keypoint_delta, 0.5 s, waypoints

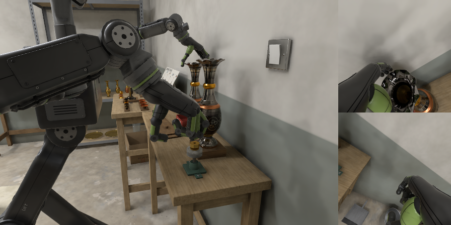R 16 189 397, 0 100 0, 100 0 7, 26, tips 17 18 106, 16 76 108, 6 44 74, -10 40 66, -21 39 59. L 130 86 1070, 0 100 -1, -95 0 -30, 96, tips 15 22 118, 21 -115 118, 4 -116 120, -13 -116 116, -28 -113 96. Base. Camera 429, -1 30 96, 100 2 0

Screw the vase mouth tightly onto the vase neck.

R500500499505500501496500501t500500500i500500500m500500499r500500500l500500500 L501500499590500422409501581t500500500i500500500m500501501r500500500l500499500 B500500500
